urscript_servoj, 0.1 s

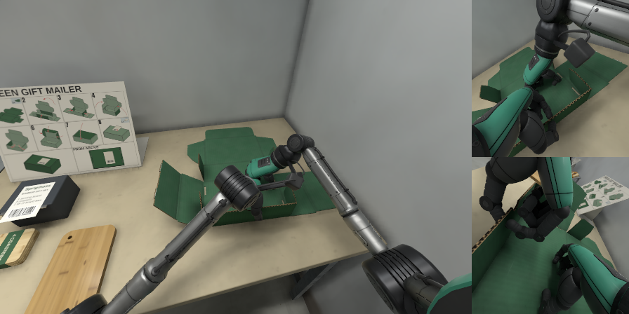R joints 26 23 -15 92 59 -87 -56, 484 -154 1, 1 -1 -100, 26 97 0, 35, tips 14 11 109, 16 79 109, 6 44 74, -10 40 66, -22 39 60. L joints 29 2 -54 109 9 -92 54, 375 -129 52, -18 -22 -96, -97 19 14, 0, tips 17 -31 109, 21 -45 102, 6 -44 64, -9 -41 57, -21 -41 52. Torso joints 293. Base. Head -10 38. Camera 113 -12 505, 73 -14 -67, -17 -98 1
servoj([0.4537, 0.4071, -0.2597, 1.6107, 1.0302, -1.5114, -0.9789]) # right
rq_move(162) # right
set_thumb([0.014, 0.011, 0.109]) # right
set_index([0.016, 0.079, 0.109]) # right
set_middle([0.006, 0.044, 0.074]) # right
set_ring([-0.010, 0.040, 0.066]) # right
set_little([-0.022, 0.039, 0.060]) # right
servoj([0.5092, 0.0300, -0.9360, 1.8962, 0.1537, -1.6088, 0.9382]) # left
rq_move(255) # left
set_thumb([0.017, -0.031, 0.109]) # left
set_index([0.021, -0.045, 0.102]) # left
set_middle([0.006, -0.044, 0.064]) # left
set_ring([-0.009, -0.041, 0.057]) # left
set_little([-0.021, -0.041, 0.052]) # left
set_torso([0.293])
set_base([0.000, 0.000, 0.0000])
set_head([-0.1734, 0.6694])

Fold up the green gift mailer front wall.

servoj([0.4412, 0.4047, -0.2588, 1.5673, 1.0337, -1.4933, -1.0128]) # right
rq_move(140) # right
set_thumb([0.018, 0.005, 0.109]) # right
set_index([0.015, 0.083, 0.111]) # right
servoj([0.5199, 0.0075, -0.9166, 1.8342, 0.1882, -1.6120, 0.9239]) # left
rq_move(254) # left
set_thumb([0.018, -0.042, 0.100]) # left
set_index([0.023, -0.035, 0.097]) # left
set_middle([0.006, -0.044, 0.063]) # left
set_ring([-0.010, -0.041, 0.057]) # left
set_torso([0.292])
set_head([-0.1745, 0.6686])
